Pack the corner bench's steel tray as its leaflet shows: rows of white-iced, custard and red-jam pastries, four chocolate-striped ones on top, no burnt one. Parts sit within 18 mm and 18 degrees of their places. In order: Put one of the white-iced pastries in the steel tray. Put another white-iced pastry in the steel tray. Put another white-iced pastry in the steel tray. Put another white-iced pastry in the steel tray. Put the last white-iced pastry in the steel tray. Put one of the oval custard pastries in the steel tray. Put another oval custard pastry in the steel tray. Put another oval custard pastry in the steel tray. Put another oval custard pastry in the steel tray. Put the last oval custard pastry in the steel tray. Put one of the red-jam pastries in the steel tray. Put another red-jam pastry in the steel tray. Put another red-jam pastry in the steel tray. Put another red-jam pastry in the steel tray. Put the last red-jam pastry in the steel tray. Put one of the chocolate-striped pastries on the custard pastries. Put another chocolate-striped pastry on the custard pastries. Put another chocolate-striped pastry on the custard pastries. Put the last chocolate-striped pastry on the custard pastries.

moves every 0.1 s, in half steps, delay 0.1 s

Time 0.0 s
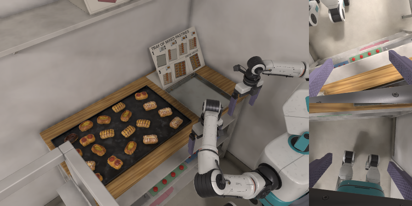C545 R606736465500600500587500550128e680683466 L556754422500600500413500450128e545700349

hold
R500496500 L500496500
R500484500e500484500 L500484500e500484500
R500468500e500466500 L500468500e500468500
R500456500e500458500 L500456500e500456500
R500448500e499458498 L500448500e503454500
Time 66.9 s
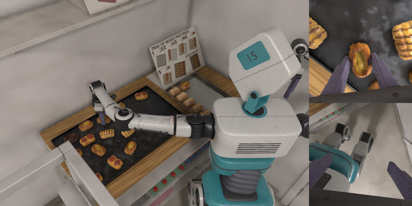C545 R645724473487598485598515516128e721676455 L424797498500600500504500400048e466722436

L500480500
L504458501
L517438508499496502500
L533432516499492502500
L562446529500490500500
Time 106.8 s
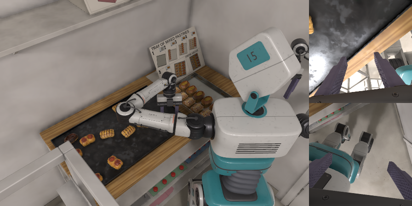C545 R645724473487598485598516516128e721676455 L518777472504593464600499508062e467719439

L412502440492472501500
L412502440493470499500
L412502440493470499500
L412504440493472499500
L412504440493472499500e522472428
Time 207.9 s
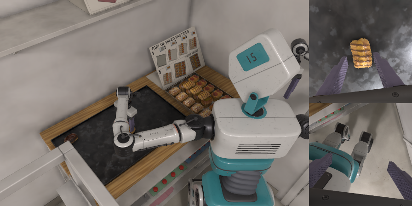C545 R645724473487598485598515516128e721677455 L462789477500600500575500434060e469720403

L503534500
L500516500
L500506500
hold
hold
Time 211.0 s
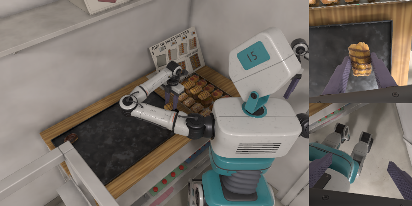C545 R645724473487598485598515516128e721676455 L526770505499600499571500430046e471717453

L602500543
L603502544501504498500
L603502544e569492583
L602502545501504498500e577488577
L602504545
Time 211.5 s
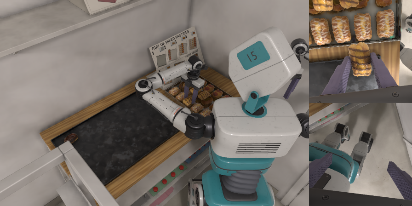C545 R645724473487598485598515516128e721676455 L554771516499600499569500428046e487716479

L602508545501504498500
L600510544
L599516543501504498500
L591522540
L569532532501502498500
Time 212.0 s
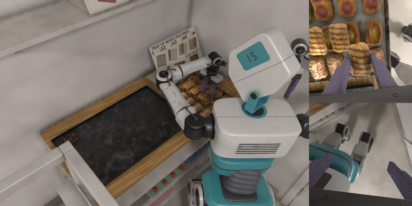C545 R645724473487598485598515516128e721676455 L582774528499600499567500426046e512715496

L545536521501502498500
L520524511
hold
hold
hold
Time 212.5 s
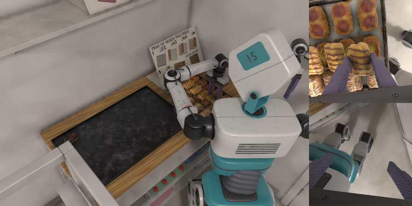C545 R645724473487598485598515516128e721676455 L590779532500600499566500425046e523718500

L502522501503502500500
L502544501
L500548500
L500538500
L499520502
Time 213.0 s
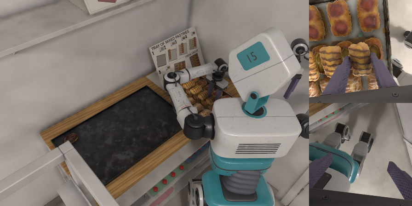C545 R645724473487598485598515516128e721676455 L590787532500600500565500424046e522721500

hold
L500500500
hold
L500500500500500500516
hold
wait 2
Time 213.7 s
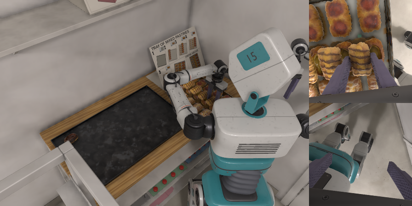C545 R645724473487598485598515516128e721676455 L590789532500600500565500424047e522723500

hold
hold
L500496500
L500468500
L500438500
L499412494
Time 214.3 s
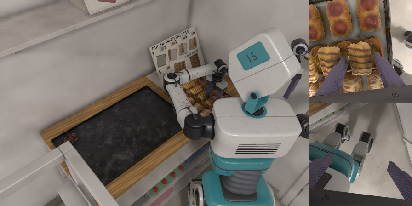C545 R645724473487598485598515516128e721676455 L590786532500600501565500424062e522721500

L494400488
L487400472
L479412453
L470438432e456454478
L464466417e444456471
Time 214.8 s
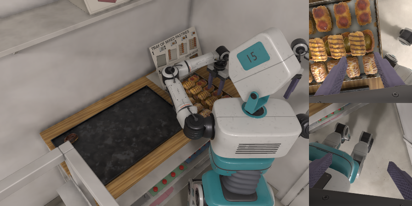C545 R645724473487598485598515516128e721676455 L587761526500600501565501424062e519709498

L466486421e452476474
L473498440e464494481
L485502468
hold
hold
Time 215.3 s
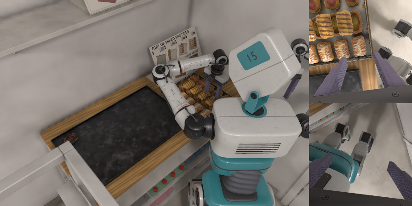C545 R645724473487598485598515516128e721676455 L580757509500600501565501424062e508703492

hold
hold
hold
hold
hold
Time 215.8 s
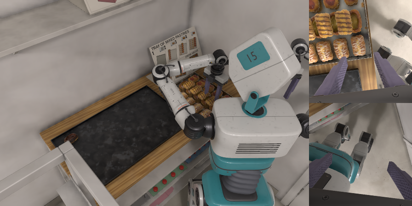C545 R645724473487598485598515516128e721676455 L580757509500600500565500424062e508703492

hold
hold
hold
hold
hold
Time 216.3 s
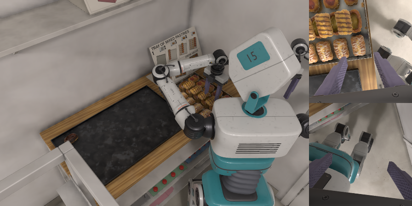C545 R645724473487598485598515516128e721676455 L580757509500600500565500424062e508703492

done
